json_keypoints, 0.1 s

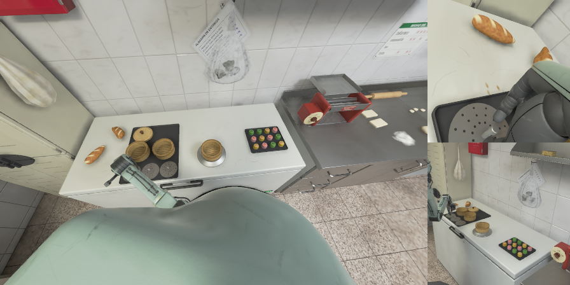R 178 638 43, 1 2 -100, 29 96 2, 13, tips 20 33 149, 21 79 150, 8 52 90, -13 48 80. Base. Head 26 56. Camera 94 31 847, 50 25 -83, 44 -90 0
{"arm": {"points": [177.0, 635.6, 163.2, 173.0, 622.5, 42.9, 182.8, 654.1, 43.6], "thumb": [19.7, 33.4, 148.8], "index": [20.7, 78.8, 150.2], "middle": [7.8, 52.4, 90.1], "ring": [-13.4, 48.4, 79.9]}, "base": [0.0, 0.0, 0.000], "head": [0.454, 0.975]}

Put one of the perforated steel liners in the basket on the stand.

{"arm": {"points": [177.0, 636.0, 162.8, 173.1, 623.3, 42.5, 182.6, 654.2, 43.2], "thumb": [19.6, 34.4, 148.5], "index": [20.6, 78.0, 150.2], "ring": [-13.4, 48.5, 80.2]}, "base": [-0.1, 0.0, 0.000]}
